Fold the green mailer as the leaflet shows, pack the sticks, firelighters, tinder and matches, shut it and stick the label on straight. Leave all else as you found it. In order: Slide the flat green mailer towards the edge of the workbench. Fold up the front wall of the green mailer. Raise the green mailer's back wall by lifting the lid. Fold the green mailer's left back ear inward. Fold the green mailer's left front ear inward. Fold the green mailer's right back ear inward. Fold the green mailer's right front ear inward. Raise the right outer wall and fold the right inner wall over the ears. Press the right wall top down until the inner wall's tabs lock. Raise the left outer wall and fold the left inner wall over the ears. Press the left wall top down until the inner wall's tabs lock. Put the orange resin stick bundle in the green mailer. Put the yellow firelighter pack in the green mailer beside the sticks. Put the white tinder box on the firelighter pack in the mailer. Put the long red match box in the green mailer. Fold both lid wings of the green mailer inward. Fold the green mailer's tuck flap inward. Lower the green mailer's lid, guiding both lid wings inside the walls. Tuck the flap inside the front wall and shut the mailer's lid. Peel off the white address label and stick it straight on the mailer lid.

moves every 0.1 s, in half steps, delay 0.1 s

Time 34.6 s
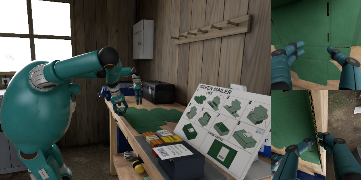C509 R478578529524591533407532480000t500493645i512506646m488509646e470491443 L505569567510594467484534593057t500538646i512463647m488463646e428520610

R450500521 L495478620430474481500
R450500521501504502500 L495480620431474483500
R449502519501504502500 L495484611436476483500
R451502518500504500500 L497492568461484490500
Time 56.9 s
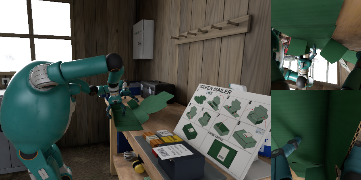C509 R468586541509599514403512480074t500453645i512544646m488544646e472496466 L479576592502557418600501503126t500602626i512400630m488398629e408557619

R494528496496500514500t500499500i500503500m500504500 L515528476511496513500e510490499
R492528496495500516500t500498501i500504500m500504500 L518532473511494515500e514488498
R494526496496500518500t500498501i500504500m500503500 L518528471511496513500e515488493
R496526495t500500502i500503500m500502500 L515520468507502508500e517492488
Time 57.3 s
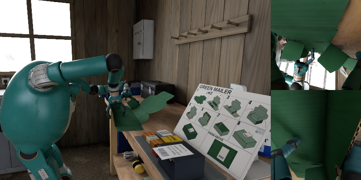C509 R467586541506599513402509481081t500449644i512547646m488547646e473497466 L481582586498563422599510506126t500601626i512400630m488398629e411554618

L512512467504506505500
Rt500501502 L509506470503506501500
Rt500502503i500501501 L505502475502506499500
L495500485497504497500
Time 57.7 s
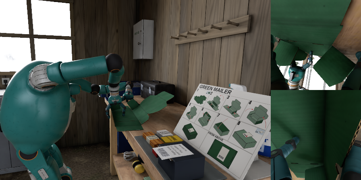C509 R467585541505599513402508481084t500448644i512550646m488549647e473497466 L483584579494565425599513503126t500601626i512400630m488398629e414554615

L487498492492504494500
R499530496t500503502 L480496496489502493500
Ri500499500 L475492495487502492500
L474492492489498491500t500501500
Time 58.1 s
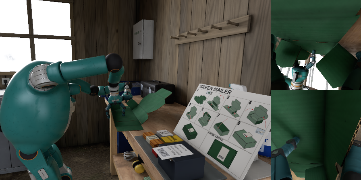C509 R467585541506599513402508481084t500449646i512551647m488549647e473497466 L480583577494562422600509500126t500601626i512400630m488398629e410557616

R499530496496498514500t500503501i500498500 L473492490491494490500
L477492489489490491500t500501500
Rt500504501 L487494487487484494500
L499494484484478495500
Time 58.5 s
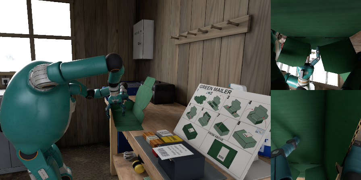C509 R467585541506599514402509481083t500449646i512550647m488549647e473497466 L474580575504555416600502507126t500603625i512400630m488398629e398567619

L505496484482476497500t500499501
Ri500498499 L505498490489484499500t500498501
Rt500504501i500499499 L505500496496494499500
hold
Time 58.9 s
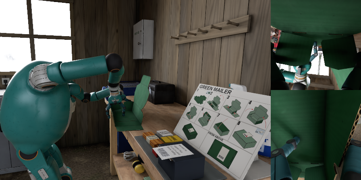C509 R467585541506599513402508481082t500449646i512548647m488549647e473497466 L474579572517547413598501520126t500603625i512400630m488397628e393573618

Ri500501500
hold
Li500506503
Li500513508
L504502499i500513508
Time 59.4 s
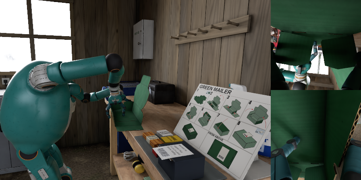C509 R468585541506599513402508481082t500450645i512549646m488549647e473497466 L474579572517546413598501520126t500602625i512403632m488397628e393573618

Lt500497502i500499499m500503502
Lt500494505i500498499m500505504
L506502500t500490507i500501501m500507506
Li500504503m500506505
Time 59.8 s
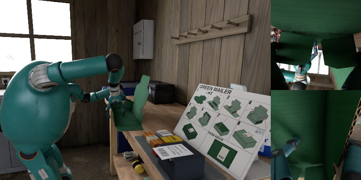C509 R468585541506599513402508481082t500450645i512549646m488549647e473497466 L474579572517546413598501520126t500601626i512406634m488399629e393573618

Lt500492506i500507504m500509506
Lm500509506
Lt500494505i500507504m500509506
Li500507504m500506504
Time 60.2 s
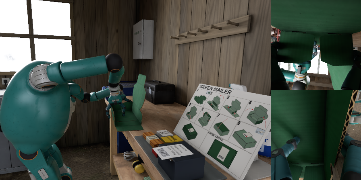C509 R468585541506599513402508481082t500450645i512549646m488549647e473497466 L474579573517546413598501520126t500594632i512410636m488404633e393572618

Rt500504501 Lt500495504i500507504
Lt500495504i500508504m500505503
L504506494t500495503i500508504
L505506490t500495503i500509504m500505502
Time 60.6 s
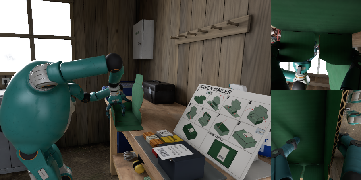C509 R468585541506599513402508481082t500450645i512549646m488549647e473497466 L474579573517546413598501520126t500592634i512413638m488407635e393572618

L505504490t500494504i500511506m500506503
L507504489i500511506
L507504489i500511506m500504502
Rt500505502 L508504487i500512506
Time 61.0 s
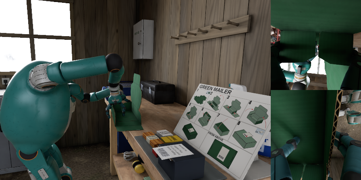C509 R468585541506599513402508481082t500450645i512549646m488549647e473497466 L474579572517546413598501520126t500590635i512414639m488410636e393573618

L510504484
L509504482t500495503i500513506m500503502
L509504482
L509504482
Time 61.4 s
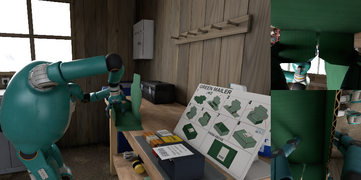C509 R468585541506599513402508481082t500449646i512549646m488549647e473497466 L474579571518546413598501520126t500591634i512415639m488409635e393573617

L509502482
hold
hold
Rt500509500i500494500m500495500 L506502492
R497526497t500514500i500487500m500488500 L503500497
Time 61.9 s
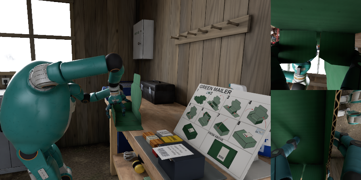C509 R468585541506599513402509481081t500450646i512548646m488548647e473497466 L474579571518546413598501521126t500592634i512415639m488409635e393573617

R495508497499498509500t500513500m500488500 L503500497
R492482496499500504500t500513500i500488500m500488500e496484495
R494444494501500502500i500488500m500488500e491462484
R499414490t500511500i500488500m500488500e486450471
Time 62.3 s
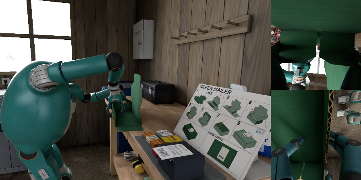C509 R467579540507599514402509482054t500462645i512533646m488534647e472492464 L474579570517546413598501520126t500592634i512416640m488410636e393573617

R500412481501500504500t500512500i500495500m500494500e486452463
R506422475503500503500t500511500i500495500m500495500
R524446456509500503500t500505500i500497500m500496500
R540468436516500503500t500503499
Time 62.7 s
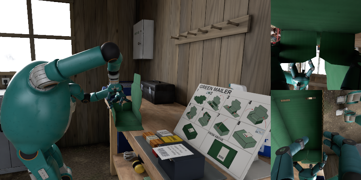C509 R470562534506598518402509482035t500474646i512525646m488526647e469484452 L474579571517546413598501520126t500592634i512416640m488411636e393573617

R553486419523500505500t500510497i500492498m500491498
R559494411527500504500t500504499i500498499m500497499e469528367
R562496408527500504500t500499501i500501501m500501501e457526377
R565498409527500504500i500503501m500504501e452526392
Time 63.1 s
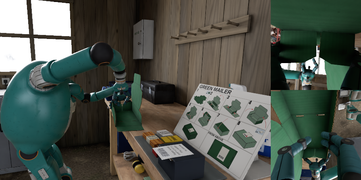C509 R482559515503593536402509483026t500479644i512522646m488521646e462489424 L474579570517546413598501520126t500592634i512416640m488411636e393573617

R571510415527500504500i500502501
R576528422525500505500m500501500
R581538431523500505500
R578544443520500504500
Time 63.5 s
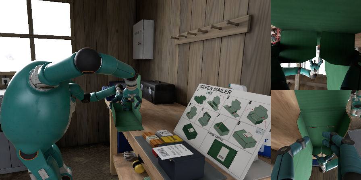C509 R499563498500585553401508485031t500476646i512524647m488524647e455497409 L474579570517546413598501520126t500592634i512416640m488411636e393573617

R548530467 Lt500494504i500512506m500502501
R516512491504498499500
hold
hold
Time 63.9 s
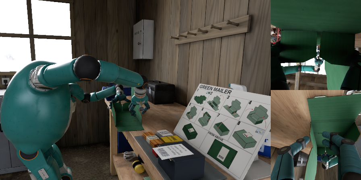C509 R505567494499582557402509485031t500476646i512524647m488524647e455501408 L474579571517546413598501520126t500593633i512416640m488411636e393573617

R498502501
hold
R498502501 L500504500
R498504501
Lt500494504i500512505m500501500
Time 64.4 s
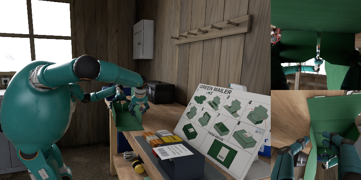C509 R505567494499582557402509485031t500476646i512524647m488524647e455501408 L474579571517546413598501520126t500593633i512416640m488411636e393573617

hold
hold
R515520508e514504516
R528540516
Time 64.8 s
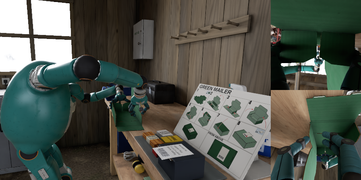C509 R506569494499582557402509485031t500476646i512524647m488524647e456502409 L474579570517546413598502520126t500593633i512417640m488412636e393573617

R523540526 L500504500
R510530530
R500520532 Lm500499500
R489514531
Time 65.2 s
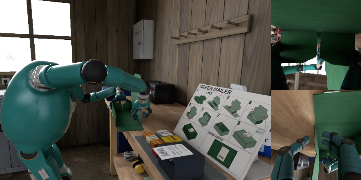C509 R509576501499582557402509485031t500476646i512524647m488524647e461506415 L474579571517546413598502520126t500593633i512417640m488411636e393573617

R480506521497502499500
R472502511497502497500 Li500509504m500507504
R463500504496502495500
R454500502494502496500
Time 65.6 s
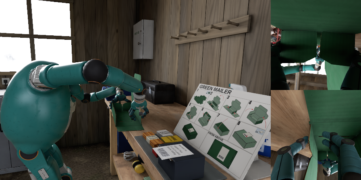C509 R504577504501583556402510486031t500475646i512524647m488524647e461505415 L474579571517546413598502520126t500593633i512417640m488412637e393573617

R446500514491504492500e493468498
R440500528488504489500e502464512
R444500546487504487500e515470533
R455502561486504490500e528478554 Li500508503m500506503
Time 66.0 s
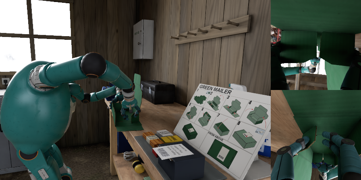C509 R491577509510587549402518488032t500474646i512524647m488524647e461497417 L474579570517546413598502520126t500593633i512417640m488413637e394573617

R474500569487504492500e535484573
R495500573488502496500t500502499e535492581
R519500570e531500576 Li500507504m500506504
R534500558
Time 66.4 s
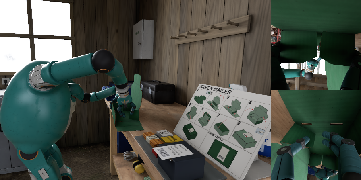C509 R488577523514590541403521488031t500476645i512524647m488524647e466495429 L474579571517546413598502520126t500593633i512417640m488413637e393573617

R526500534 Lm500507504
R507494508500498500500
R479476482499496504500
R458456461497496511500
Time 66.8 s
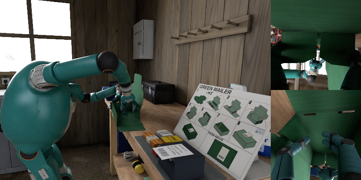C509 R491576528513590541403520487030t500476645i512524647m488524647e470496437 L474579571518546413598501520126t500594633i512417641m488415638e393573617

R453448442495494516500t500499501
R460450429492492520500
R465458419492492520500
R464468415493492517500e457484434 Li500506502
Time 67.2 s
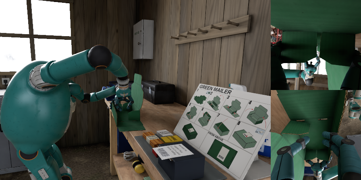C509 R482565515500593537402508482031t500475646i512524647m488524647e464491425 L474579571517546413598501520126t500594633i512417641m488415638e393573617

R463486420495496510500
R465502432
R470518447499500503500
R477526463
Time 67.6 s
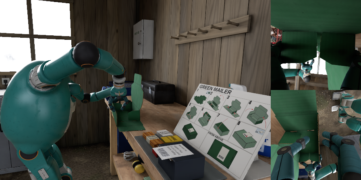C509 R473563497494594535402501480031t500475646i512524647m488524647e453490409 L474579571518546413598501520126t500594633i512417640m488415638e393573617

R487538481
R496546493
R498550501
R501548502
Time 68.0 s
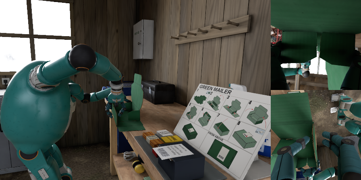C509 R471573494493594534402501480031t500475646i512524647m488524647e453493408 L474579571517546413598501520126t500594633i512417640m488415638e393573617

R505540503
R511530503e513506515
R521520506 Li500504502
R530508507
